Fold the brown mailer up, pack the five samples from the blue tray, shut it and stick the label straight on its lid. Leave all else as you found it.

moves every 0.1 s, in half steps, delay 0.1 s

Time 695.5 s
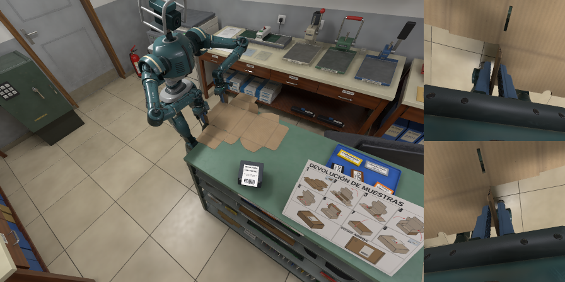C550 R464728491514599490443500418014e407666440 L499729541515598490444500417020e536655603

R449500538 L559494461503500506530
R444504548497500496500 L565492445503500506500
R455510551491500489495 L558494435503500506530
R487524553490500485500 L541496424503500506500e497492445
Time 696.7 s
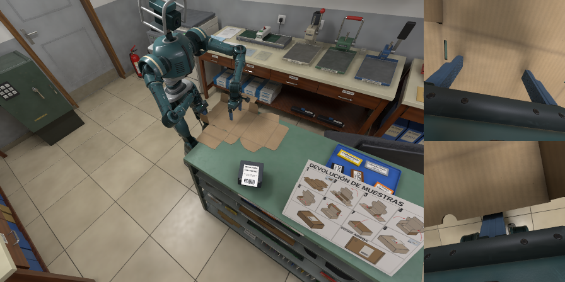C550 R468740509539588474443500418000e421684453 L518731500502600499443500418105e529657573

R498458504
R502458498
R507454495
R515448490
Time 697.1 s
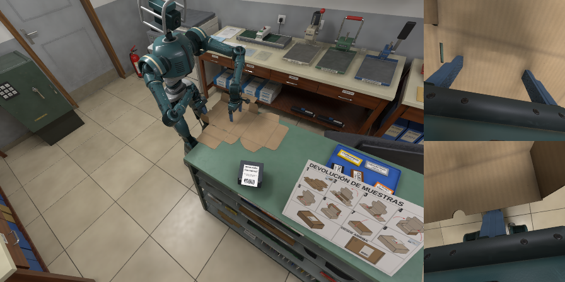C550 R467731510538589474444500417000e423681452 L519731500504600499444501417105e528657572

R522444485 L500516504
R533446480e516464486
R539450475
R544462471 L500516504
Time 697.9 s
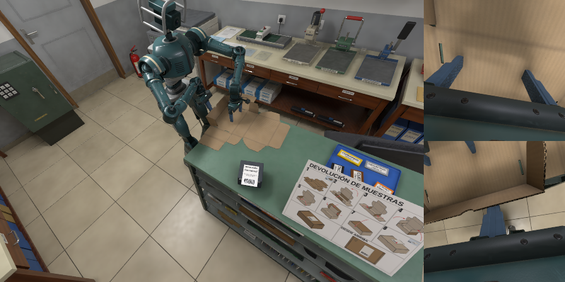C550 R480716501539588474444500417000e426671448 L519731500504600498443501418105e528657572

R509498489
R489464489
R476428479e487460478 L499512508498500502476
R488432448503502504500e462450465 L498498520
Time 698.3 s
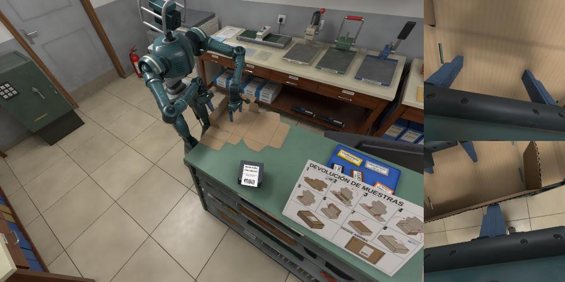C550 R479711499539588474444500417000e424666445 L519731500504600498443501418105e529657572

R504458420506502513500e440452460 L498482534498500502460
R514474401506502515500 L507470539498500502464
R518482399506500515500 L515472542498500500463e521476545
R522500402506500515500 L525484543
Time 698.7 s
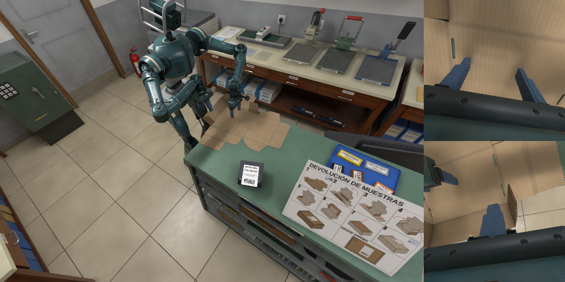C550 R480702482531592477443499418000e412658438 L519727507503600498443500418071e532653581

R526518402506500515500 L533496542
R528530405506500515500 L539500541
R528534407506502515500 L540500537
R533538411506502513500 L543502525500500498500
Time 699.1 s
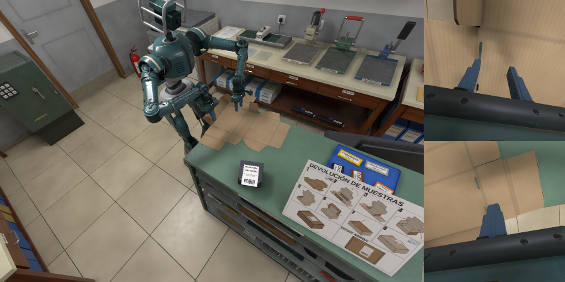C550 R486706461520596482443496418000e408657437 L527726516504600497443500418047e535652590

R538542416506500513500 L547504510
R546548423506500515500 L548508490
R551556432506500515500e560506519 L545508475498500500500
R543570447506500515500 L544508467498500498500
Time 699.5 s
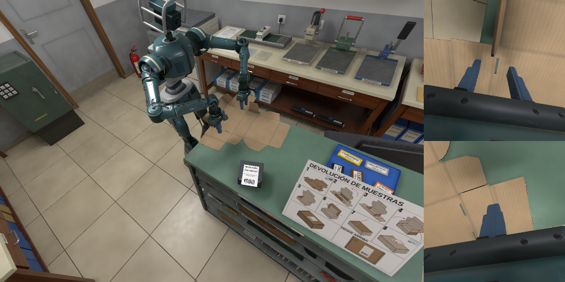C550 R496717442508599488443495418000e417659440 L537727516504600497443500418047e535653590

R531576463504500513500 L546508467e492498469
R516560484503500508500 L544508469
R507534495 L542506471498500498460
R502520502 L525504481498500498460
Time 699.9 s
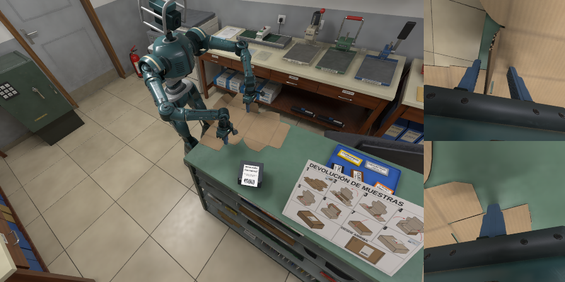C550 R500729437501600491444493418000e425663444 L547729509505600496443500418047e533654582

R500518502 L509502493498500498460
L502500500500500500462
hold
R500508500
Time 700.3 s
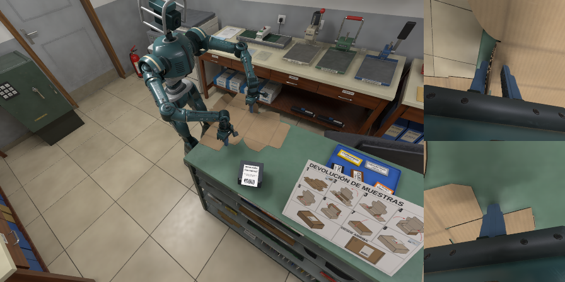C550 R500731437502600491444493418000e425664445 L548729508505600496443500418015e533654582

hold
hold
hold
hold
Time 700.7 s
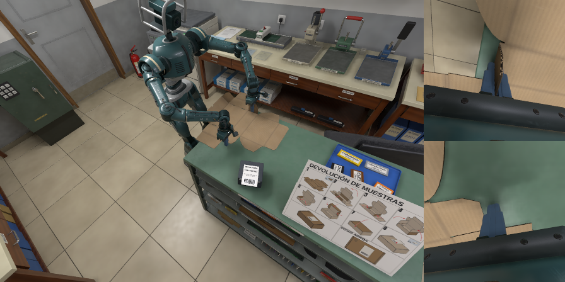C550 R500731437502600491444493418000e425664445 L548729508505600496443500418002e533654582

hold
L502502498
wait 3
R501506510
R504504519500502500500
R507504525
R511502524
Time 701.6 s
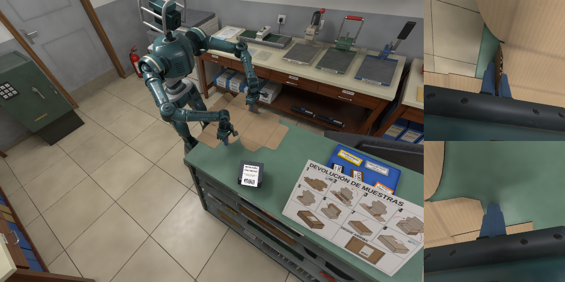C550 R500731439502600490443493418000e425664445 L548729508505600496443500418002e533654581

R508496517
R507488511 L500502498
R507476511
R510466513
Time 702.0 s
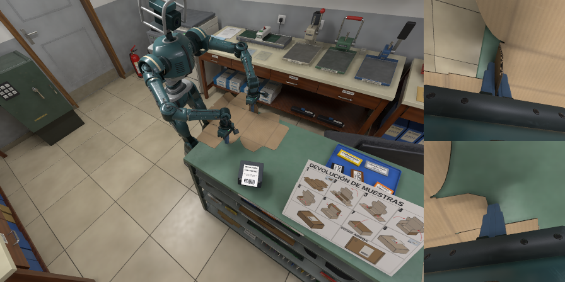C550 R501729441501599490443492418000e426663445 L549729509506600497443501418002e533654581

R514458518504498497500
R514456520507500495500
R510470517509500493500
R505488509509498493500
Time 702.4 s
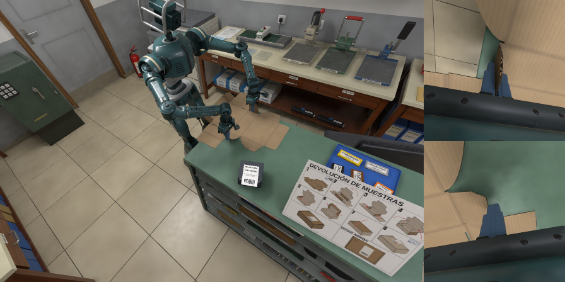C550 R503721443503600492442496418000e426661444 L549729509506600497443501418002e533654581

R493506491509498493500
R483518478511500493500
R481534474509500495500
R486546480507500495500
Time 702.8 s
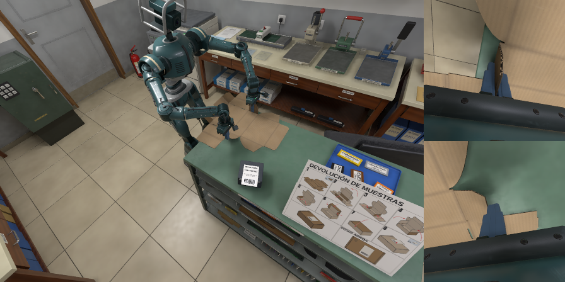C550 R501723441508600499443504418000e421663443 L548729508505600496443500418002e533654581

R495544493504500497500
R500530500
R502516502
hold
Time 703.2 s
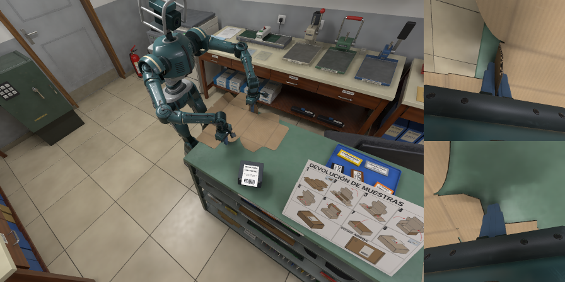C550 R500731439510599502443507418000e420666443 L548729508505600496443500418002e533654581

hold
R505502505502500500500e504494500
R509500507502500498500
R511496509502500498500
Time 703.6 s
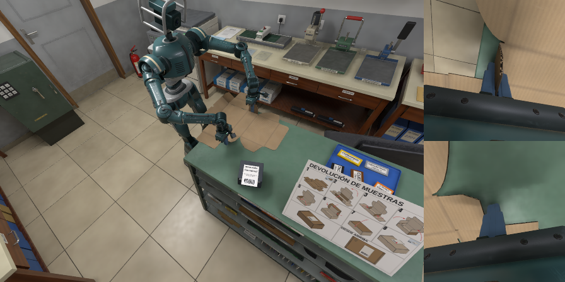C550 R501731440510599503443508418000e421665443 L548729508505600496443500418002e533654581

R507490507
R507478507
R509470511
R512460516
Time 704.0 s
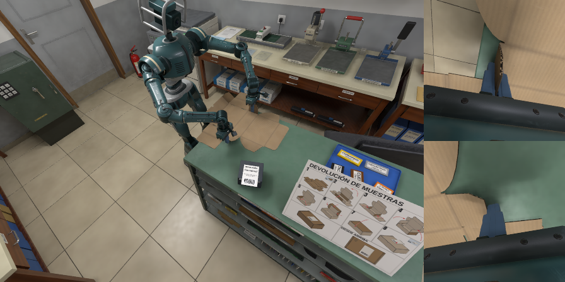C550 R502727442510599503443508418000e422664443 L548729508505600496443500418002e533654581

R517456524
R524460533
R529470540
R536486551
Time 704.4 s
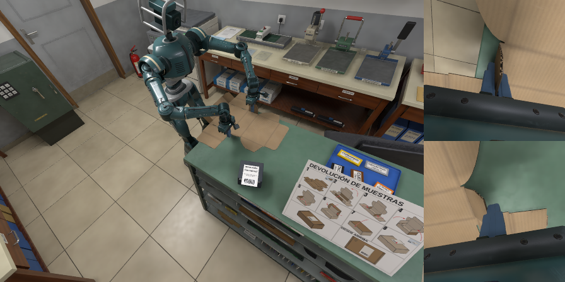C550 R508718449510599503443508418000e426661444 L548729508505600496443500418002e533654581

R540502555
R540510555
R538518553e539506527
R534532549e535506526
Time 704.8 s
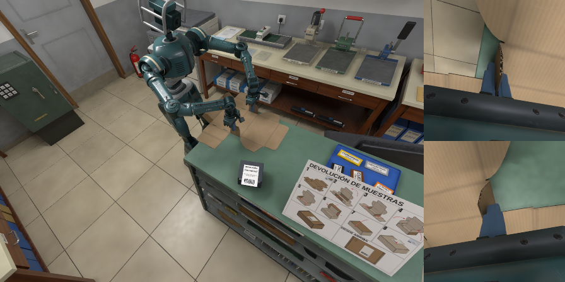C550 R515720460510599503443508418000e434662450 L548729508505600496443500418002e533654581

R529540540e529516528
R519540525e517520522
R510534513e506514513
R503520504
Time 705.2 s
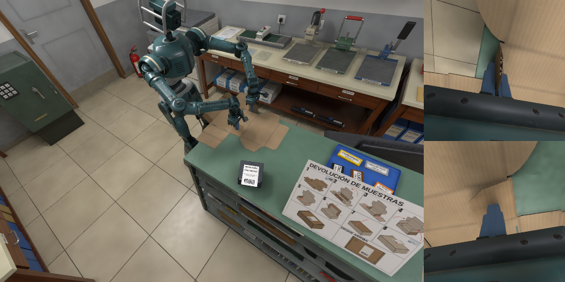C550 R519728466510599503443508418000e439665454 L548729508505600496443500418002e533654581

R498502498502500498500 L500502500500500500518
R488468482504500497500
R472438462509500495500 L496500503
R459436441507500495500 L467490524498500498500
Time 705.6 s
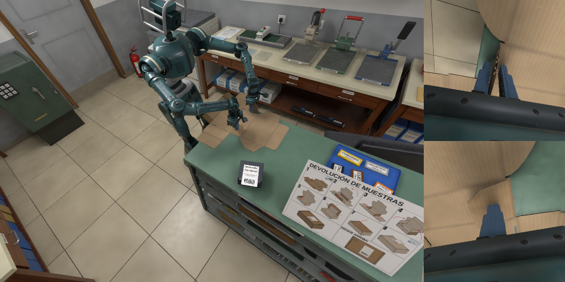C550 R516720460513599507443513419000e435664450 L547729509506600496443500418020e533654582

R456456432 L436480545497500496519
R491486440496500501500 L418478548495500493500
R534510452490500503500 L413482534497500496540e510482537
R559524459485500504500 L412488497497500496534
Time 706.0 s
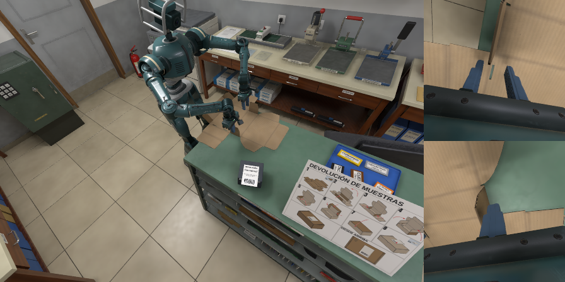C550 R517718448513599503443510418000e432661448 L530725517510599493443500418051e536651592

R561524465485500504500 L414494463497500496540
R549526496486500502500 L420510442497500496540
R535528526488500503500 L435528438497500496540
R519520526 L461542459
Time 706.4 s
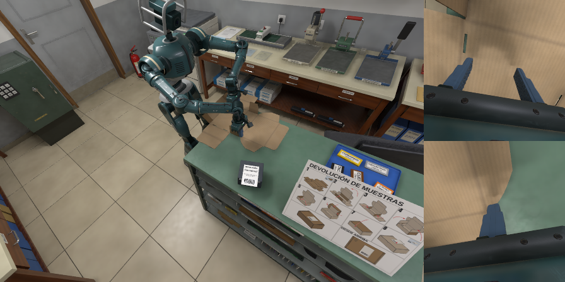C550 R525723448510599495443502418000e445661458 L516727506514599490443500418083e532654580

R509506511496502500500 L488542486e489518478
L500526500
L503518504
hold
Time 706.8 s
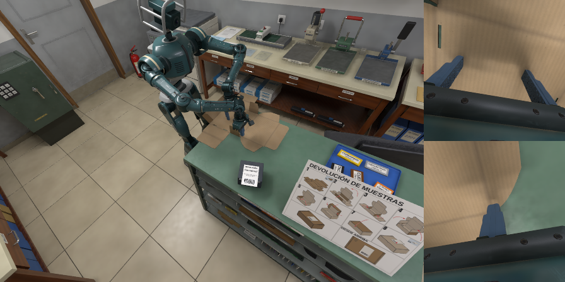C550 R526724449510599493442500418000e446661459 L514731504515598490443500418104e531655577

L505518507500500502500
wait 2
R502502498
R504502499
hold
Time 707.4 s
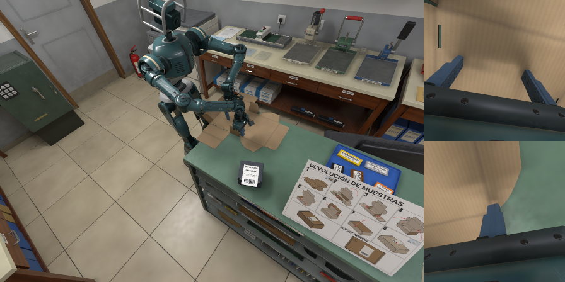C550 R526724449510599493442500418000e446661459 L514731504515598490443501418104e531655576

hold
hold
R489492509
R476482517
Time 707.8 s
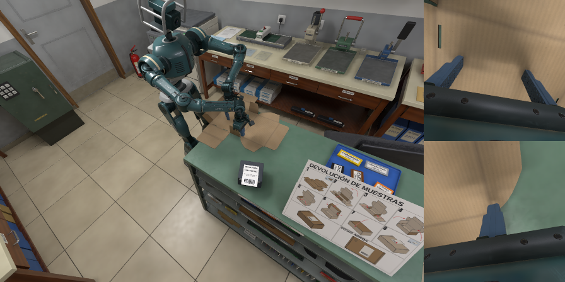C550 R525723450510599493443500418000e445661458 L514731504515598490443501418104e531655576

R472472519e468486466
R474464517
R471464521498500500500
R469466524497500496500
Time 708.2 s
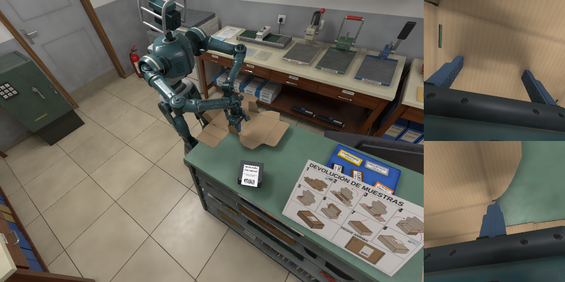C550 R519715455512599491442500418000e438658451 L513731504514599491442501418104e531655577

R467474526495500491500
R464482528493500491500
R462490530493500491500
R458498531493498489500
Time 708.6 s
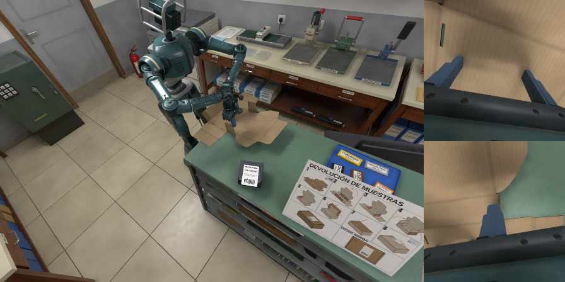C550 R511710460521596485443500418000e429658445 L513731505514599491443501418105e531655577

R456506533495500491500
R456518533495500491500 L506510501496500500471
R456532533495500493500 L501478506495500495500
R456544529497500496500 L496440514493500493460
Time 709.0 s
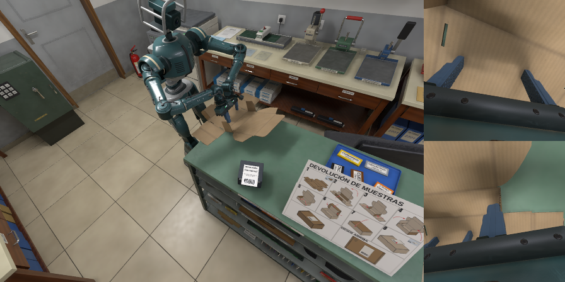C550 R505708465531593479443500418000e421659441 L513729505516598490443501418092e531654578

R467546522 L493412523489500491460
L498412534489500489462e519446543
L510428552490500487500
R500500500500500500500 L522450567492500485500
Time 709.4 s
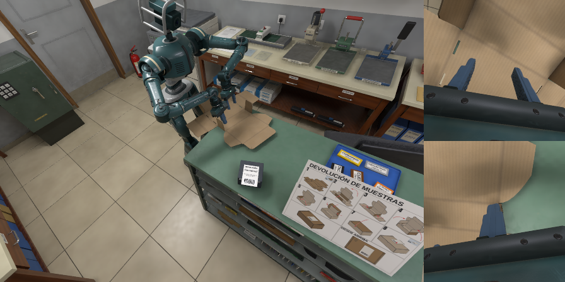C550 R501713467531593479443500418000e418661441 L513712512524595482443499418056e535645587

L533476579492500485500
L534498581490500485500
L514530566492500487500
L490558547493500489500e498532530
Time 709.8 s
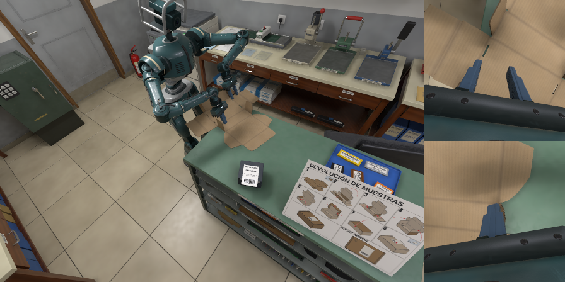C550 R501713467531593479443500418000e418661441 L519711528534591475443500418045e537644605

Re502492498 L480578530495500491500e495542505
L482580518e495548495
L489560507498500498500e495536491
L500534498
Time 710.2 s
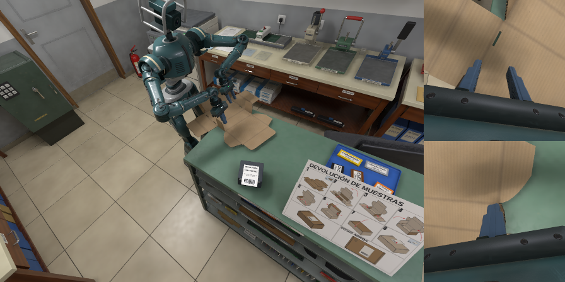C550 R501713467531593479443500418000e418660441 L515725533538588473443500418045e536653605

L509518493
L515512490
L520506484
L525504481
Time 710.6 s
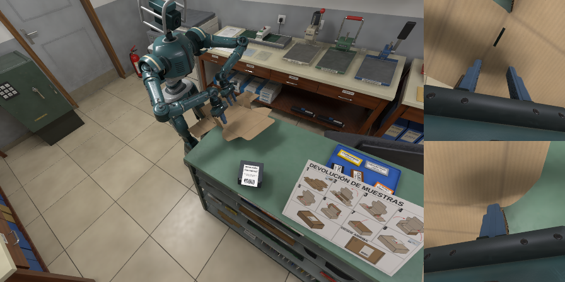C550 R500713467531593479443500418000e418660441 L519728530539588473443500418045e536654604

L529502479
L531504480
L531506478
L529510477
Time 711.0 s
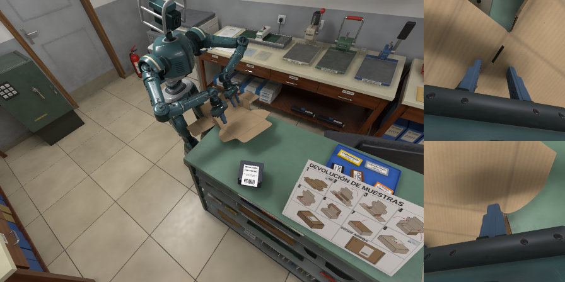C550 R500713467531593479443500418000e418660441 L524729527538588473443500418045e536653603

L531512478
L531516480498498500460e499500488
L520516488498498500460
L506512497498500500460
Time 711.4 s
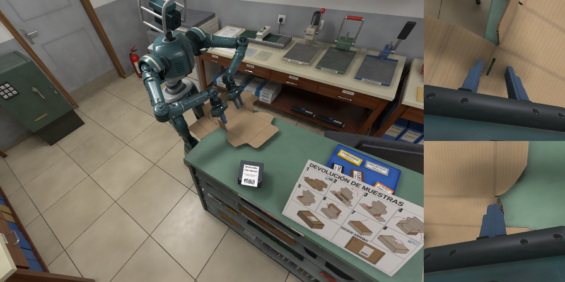C550 R500713467531593479443500418000e418660441 L529730523538589474442501418031e536653601

hold
hold
hold
hold
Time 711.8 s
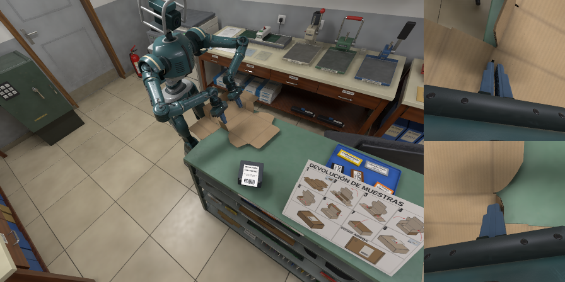C550 R500713467531593479443500418000e418660441 L529730523538589474442501418000e536653601

hold
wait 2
R502488500
R502474500
R504466502
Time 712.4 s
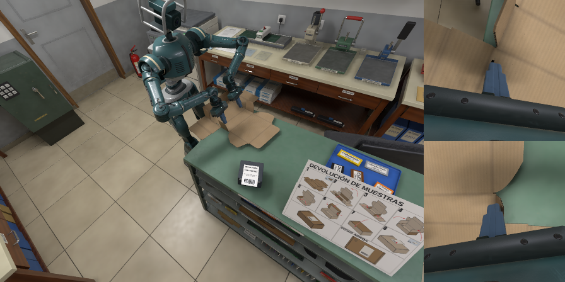C550 R501711467531593479443500418000e419659441 L529730523538589474442501418000e536653601

R502470502502500502540
R497482506509508509500
R493494507514516516500
R491500507518518520500
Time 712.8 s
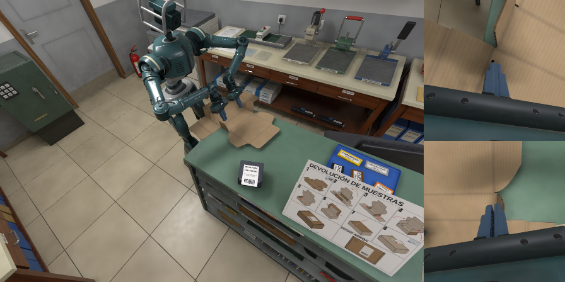C550 R500706468526595481439501420012e421658441 L529730523538589474442501418000e536653601

R489502507519518523500
R489502509519518523500
R491506509518516520500
R498528504511510511500
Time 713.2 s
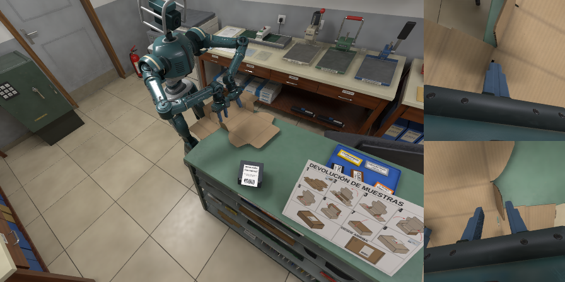C550 R498706470509599492429501429040e425658443 L529730523538589474442501418000e536653601

R504552500503504504500
R506566499
R506566499
R506566499e503522508
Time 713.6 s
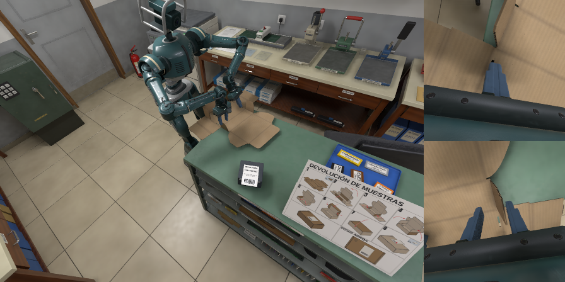C550 R498719470505600495427500432040e426664445 L529730523538589474442501418000e536653601

R506560499
R504538499
R502514500
hold
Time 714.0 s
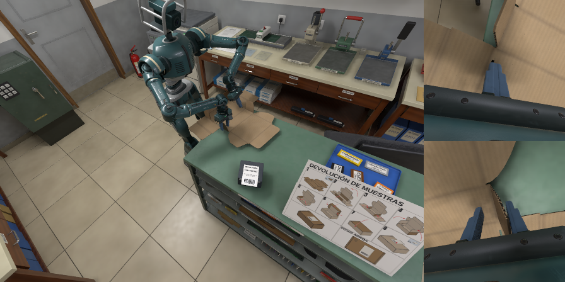C550 R499727470505600495427500431040e426666446 L529730523538589474442501418000e536653601

R500500500500500500460
hold
hold
hold
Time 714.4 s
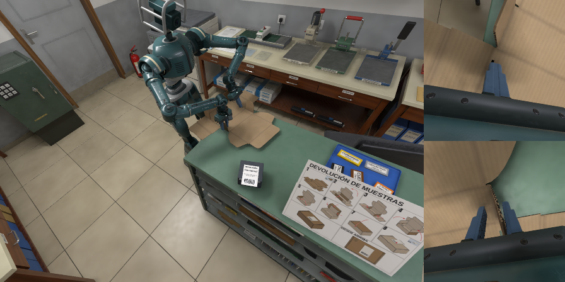C550 R499727470505600495427500431020e426666446 L529730523538589474442501418000e536653601

hold
hold
hold
hold
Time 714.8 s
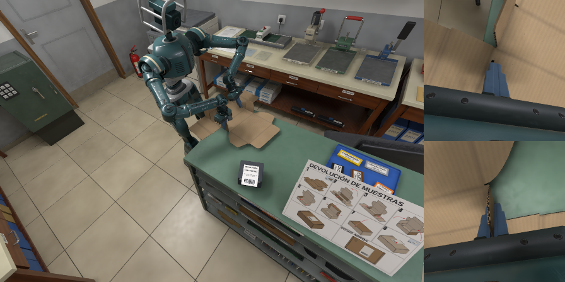C550 R499727470505600495427500432002e426666446 L529730523538589474442501418000e536653601

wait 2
L500486502
L500460502
L500442498
R500500498 L496444498
